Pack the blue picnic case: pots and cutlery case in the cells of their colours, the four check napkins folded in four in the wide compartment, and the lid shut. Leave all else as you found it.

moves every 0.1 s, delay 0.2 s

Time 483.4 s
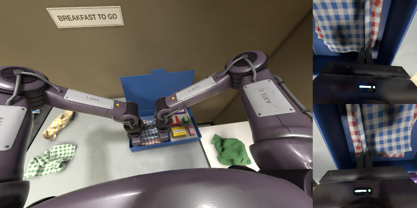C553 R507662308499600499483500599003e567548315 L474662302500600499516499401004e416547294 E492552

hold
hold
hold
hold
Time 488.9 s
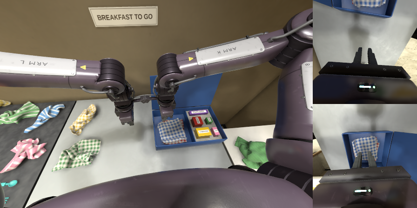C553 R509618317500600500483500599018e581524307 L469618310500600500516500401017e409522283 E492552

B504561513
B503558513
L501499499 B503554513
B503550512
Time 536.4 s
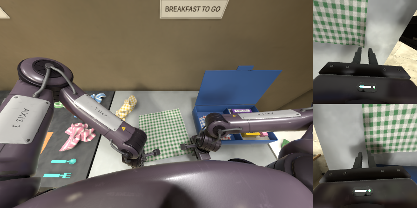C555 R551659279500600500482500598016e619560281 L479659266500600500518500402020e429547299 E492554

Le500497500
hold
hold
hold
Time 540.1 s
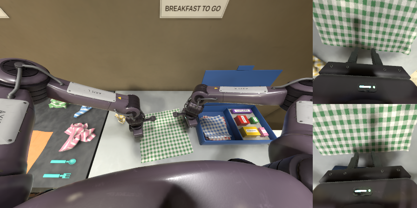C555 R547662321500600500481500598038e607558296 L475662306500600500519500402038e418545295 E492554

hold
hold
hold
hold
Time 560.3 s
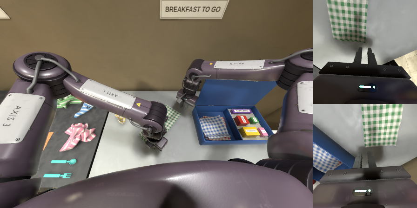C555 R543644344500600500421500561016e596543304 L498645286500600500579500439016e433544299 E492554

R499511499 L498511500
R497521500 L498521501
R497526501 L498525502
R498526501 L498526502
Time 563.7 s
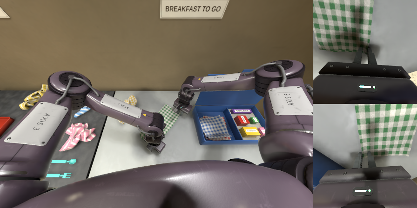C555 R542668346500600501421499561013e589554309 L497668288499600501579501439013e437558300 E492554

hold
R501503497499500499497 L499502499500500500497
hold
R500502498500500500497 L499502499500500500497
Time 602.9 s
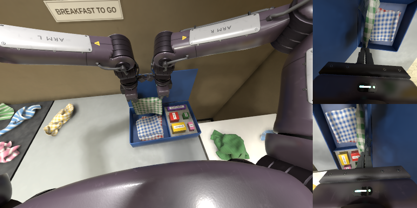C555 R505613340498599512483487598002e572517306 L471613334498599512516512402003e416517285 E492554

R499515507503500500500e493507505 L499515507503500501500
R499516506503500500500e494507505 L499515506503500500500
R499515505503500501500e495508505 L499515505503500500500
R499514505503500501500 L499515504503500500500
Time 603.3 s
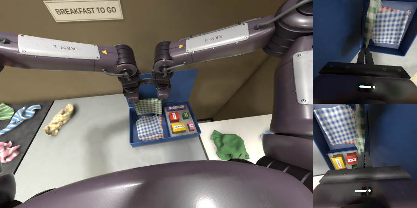C555 R505620343497599517484483597002e571520308 L471620338496598517516517403003e417520288 E492554

R500513503 L499514502
R500512500501500500500 L499512501501500501500e505505504
R500510498 L500510499e505504503
R501509496 L500508496e502504502
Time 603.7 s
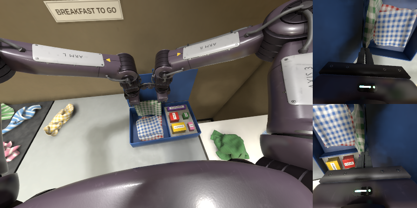C555 R504627345496598520484480597002e569523310 L471627340496598520516520403003e418524290 E492554

R501508492499500500500 L501508492499500499500
R501507489 L501507489498500499500
R502506487498500499500 L501506487498500500500
R502506486497500499500 L502506485498500500500
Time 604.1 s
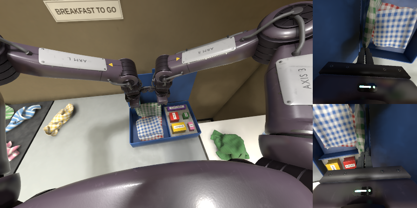C555 R505631343496598519484480597002e569526311 L471631338497598519516519403003e419525290 E492554

R502506485 L502506485498500500500
R502507485498500500500 L502507486498500500500
R502508486498500500500 L502508486498500499500
R502510487498500500500 L501510486498500499500
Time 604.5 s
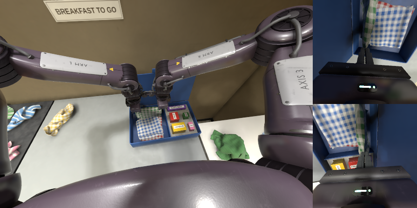C555 R505634338497599516484483597002e569527311 L472634332497599516516516403003e418527291 E492554

R502511487498500499500e496504502 L501511487498500500500
R502512487497500499500 L501512487498500500500
R502512487 L501512487498500500500
R502511486498500500500 L502512487497500500500
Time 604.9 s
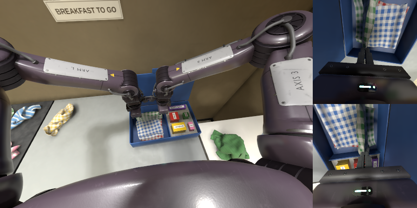C555 R506639332498599513484487598002e569529312 L473639327498599513516513402003e417530291 E492554

R502511487498500500500 L502511486e503506503
R502512487498500499500 L501511487498500499500e502505502
R502512486498500499500 L501512487498500499500
R501512487498500500500 L501512487498499500500
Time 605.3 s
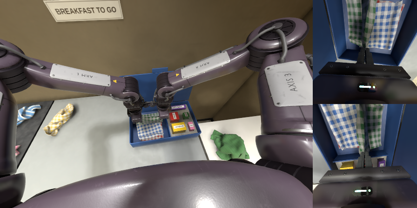C555 R507645327498600509484490598002e569532313 L474644321498600510516510402003e418533293 E492554

R501512487498500500500e501514503 L501511487498499500500
R502511487498500500500e502519503 L502512487498500500500
R502512487497500499500e501516503 L502512487498500500500
R502512487 L502512487497500499500
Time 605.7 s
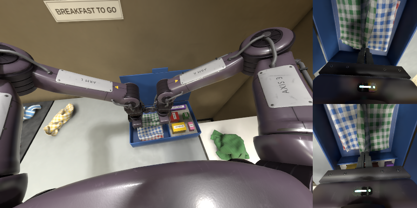C555 R508651321499600506484494598002e569537314 L474650316499600506517506402003e418536294 E492554

R502512487498500500500 L501512487
R501512487498500500500 L501512487498500500500
R502511487498500500500 L502511486498500500500
R502510488498500500500 L501510488498500500500
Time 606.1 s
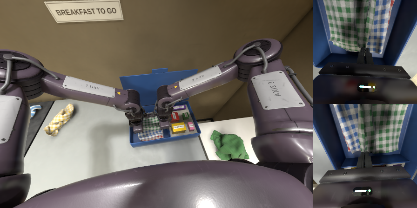C555 R509657316499600502484498599002e569543315 L475657310499600503517503401003e419540295 E492554

R501506492 L501506492
R500502497 L500502497
hold
R500499499
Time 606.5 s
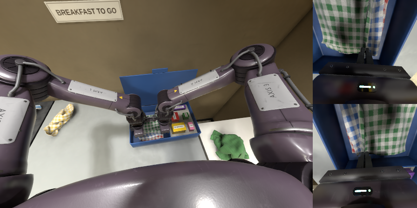C555 R509660312499600500484500599002e569546315 L476660306499600500517500401004e420544295 E492554

L500499499
hold
hold
R499499499
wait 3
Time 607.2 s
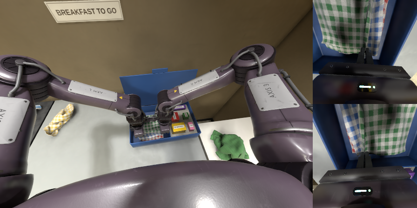C555 R509660312499600500484500599002e569547315 L476660306499600500517500401004e420544295 E492554

hold
R500499499500500500515 L500499499500500500514
hold
hold
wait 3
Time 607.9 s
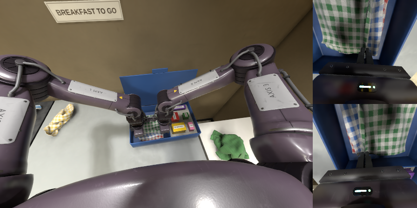C555 R509660312499600500484500599008e569546316 L476660306499600500517500401007e420544295 E492554

hold
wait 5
R500499495 L500499495
R500498492500500499500 L500498491500500499500
R501497491 L500497490
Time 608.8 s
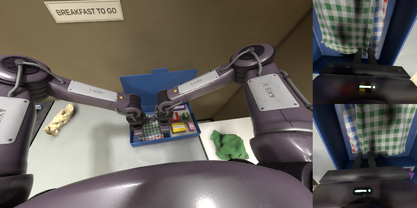C555 R509660312499600500484500599017e569546315 L476660306499600500517500401018e420544295 E492554

R500497490 L500496490
R500496491 L500496491
R501495492 L501495492
R501494492 L501494492
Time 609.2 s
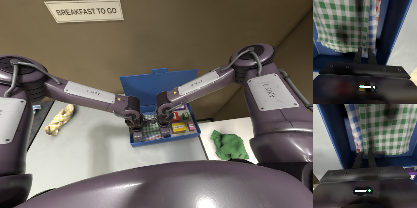C555 R509659308500600500484500599017e569546316 L476659302500600500517500401018e418544295 E492554

R501492493e501495499 L500493493
R501490495e500492499 L500491495e498493498
R501489496 L500488496e498491498
R500488498 L501487498e498491498
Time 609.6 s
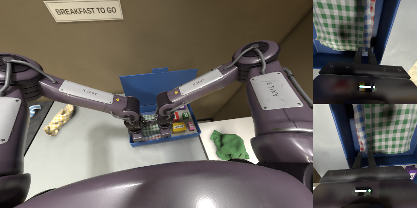C555 R510655305500600500484500599017e569544315 L476656299500600500517500401018e417542294 E492554

R500488499 L501488499e497492498
R500487500 L500487500e498493498
R500486500 L499486500e496490497
R500485502 L499486502
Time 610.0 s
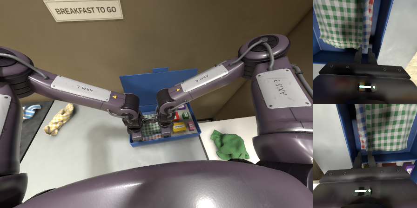C555 R510650305500600500484500599017e570540315 L476650299500600500517500401018e416538293 E492554

R500485505 L498485504
R500485506 L498485506
R500484507 L498485507
R500484507 L498484507
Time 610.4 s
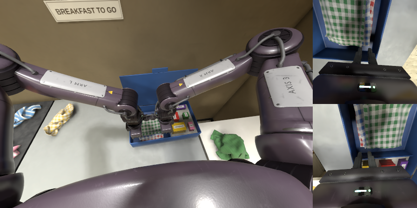C555 R510644307500600500484500599017e572537314 L475644301500600500517500401018e415534292 E492554

R500484507 L498484507
R500485507 L497484506
R500485508 L497484506
R499485507 L497485506
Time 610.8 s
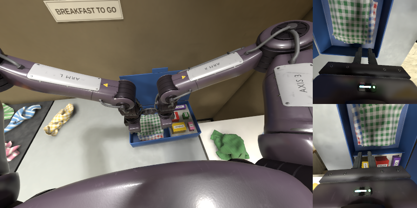C555 R510637310500600500484500599017e574533312 L474637304500600500517500401018e413530290 E492554

R499485507 L496485507
R500485507e501490497 L496485507
R500485506e500490497 L497486506
R499485507e500492497 L496485506
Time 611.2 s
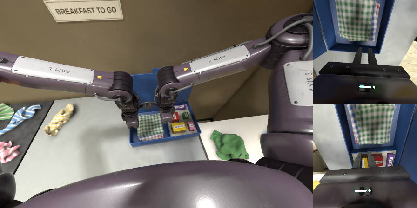C555 R509631314500600500484500599017e576529311 L473630308500600500517500401018e411526287 E492554

R499485507 L496485506
R499485507 L496485506e499491495
R500485506 L496485506e499490495
R500485506 L496485506
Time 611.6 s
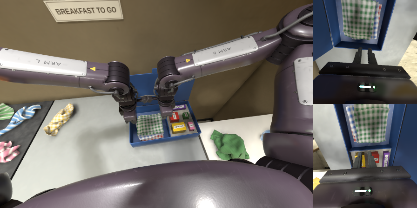C555 R509624318500600500484500599017e576525309 L471624311500600500517500401018e409523285 E492554

R499486506 L497487506
R500492504 L498492503
R500497501 L499497500
hold
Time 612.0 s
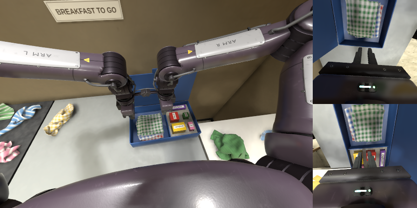C555 R509618321500600500484500599017e577522308 L470618314500600500517500401018e409519283 E492554

hold
B500501500
B500505501
B501513503
B502522505
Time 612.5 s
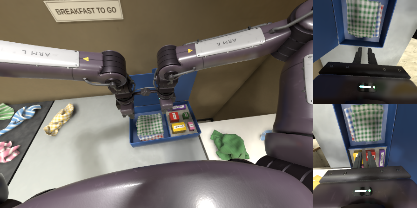C555 R509618321500600500484500599017e577522308 L469618314500600500517500401018e408519282 E492554

B503531507
B503539508
B503546509
B503551511
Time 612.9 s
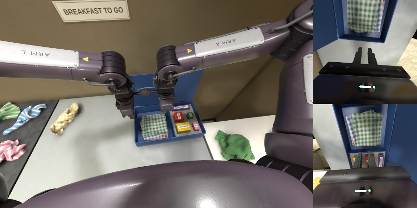C555 R508618321500600500484500599017e575522308 L468618314500600500517500401018e406519282 E492554

B504555512
B504559513
B504561513
B504562513
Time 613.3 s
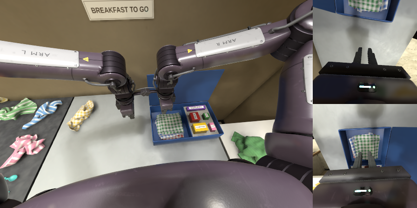C555 R509618321500600500484500599017e576522308 L469618314500600500517500401018e408519282 E492554

B505562513
B504559513
B504556512
B504552511
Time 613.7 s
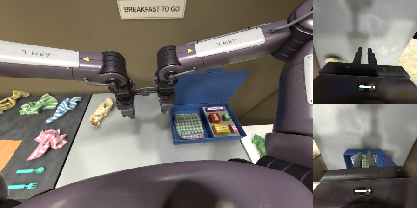C555 R509618321500600500484500599017e577522308 L470618314500600500517500401018e409519283 E492554

B504547510
B503540509
B502533507
B501525505
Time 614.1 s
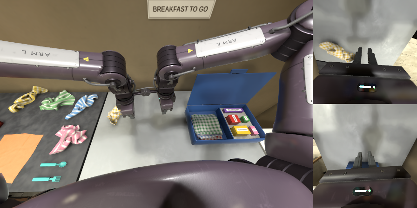C555 R509618321501600500484500599017e578522308 L470618314500600500517500401018e409519283 E492554

B501516503
B501507502
hold
hold
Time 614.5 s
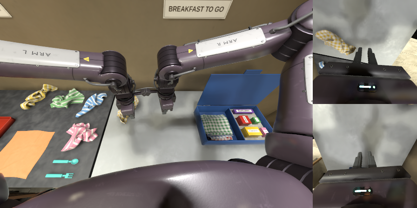C555 R510618321501600500484500599017e579522308 L470618314501600500517500401018e410519283 E492554

hold
hold
hold
E506496
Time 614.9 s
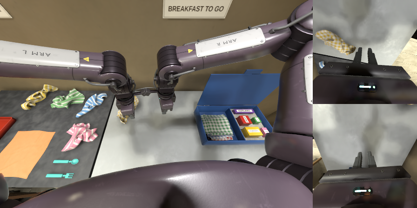C555 R509618321500600500484500599017e576522308 L469618314500600500517500401018e408519282 E492554

E526482
E553463
E572450
E570451
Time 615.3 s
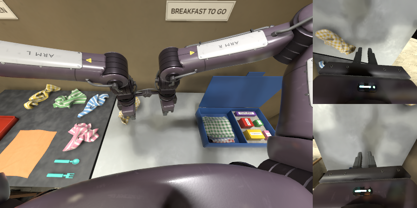C553 R512618320500600500487500599017e580523305 L472618315500600500513500401018e411519285 E494553

E548466
hold
hold
hold
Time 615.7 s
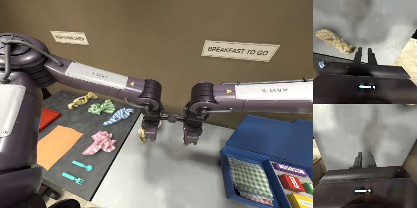C542 R537623311500600500515500599017e597527278 L497623317500600500485500401018e430524306 E510541

hold
hold
hold
R496497495502505505533 L497505508500502500523
R493495492505509511500 L494511517500504500500
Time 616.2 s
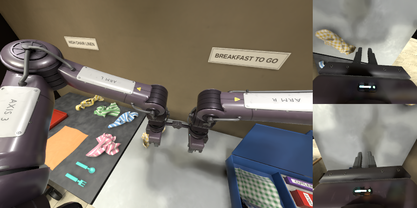C541 R540623310500600500518500598017e599527274 L500623317500600500482500402018e432524308 E512540

R493494491506510513500 L493513520500504500500
R492494491505511513500 L493512521501504500500
R492494491505511512500 L492513520501504500500
R491494492506510512500 L492513520500504500500
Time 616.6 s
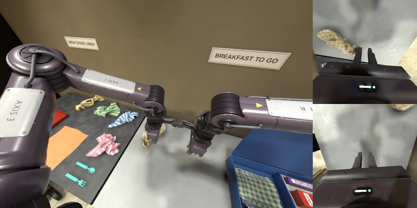C541 R537621307485599508531497595025e608531268 L497628324500600499477499403023e432526309 E512540

R491494492506510513500 L492512520500504500500
R492494492505511513500 L492513520500504500500
R492493492505511513500 L493512520501504500500e505505503
R493493492505510512500 L493511519501504500500e507505503
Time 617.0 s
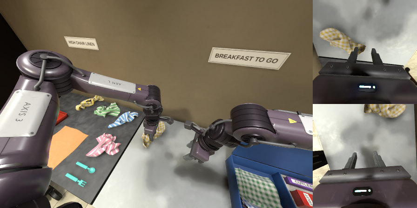C541 R533619304469593519547498588050e618537258 L494634334500600499471499404041e432530310 E512540

R496496494503506507500 L496506511e504504502
L498502502500501500500
R498499500
hold
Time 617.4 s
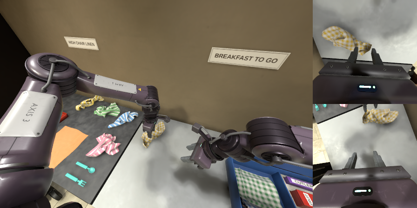C540 R531617301459587529558500582050e624542248 L492638341500600500466500406041e433532312 E512540

L499500499501499500490
L499501498500493500500
L498502498500487499500
L496503498500484499500
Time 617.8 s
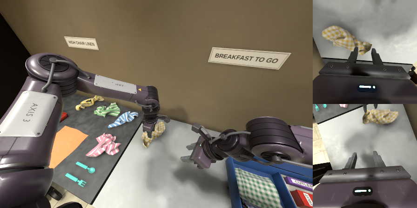C541 R531617301459587528557500582050e624542248 L492638341500600500468500405041e433532311 E512540

L495504497500483500500
L496504498500484500500
L497504498500484500500
L497504498500484500500
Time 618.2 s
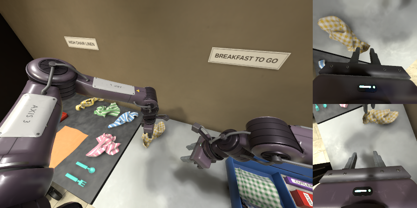C541 R531617301459587528557500582050e624542248 L491640340500600500492500400031e431535312 E512540

L497503498500484500500e499504501
L496503498500484500500
L496504498500484500500
L496504498500484500500
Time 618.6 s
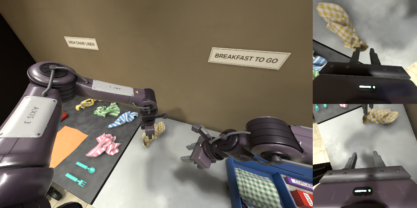C541 R531617302459587528557500582050e624542248 L489642340500600500517500401031e429537312 E512540

L497504498500484500500
L497504498500484500500
L496504498500484500500
L497503498501484500500e497503500
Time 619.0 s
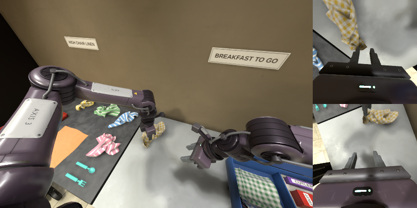C541 R531617301459587528557500582050e624542248 L488644339500600500541500409031e427540313 E512540

L497503497501484500500
L496504498500484500500
L496504498500484499500
L497505498500484499500
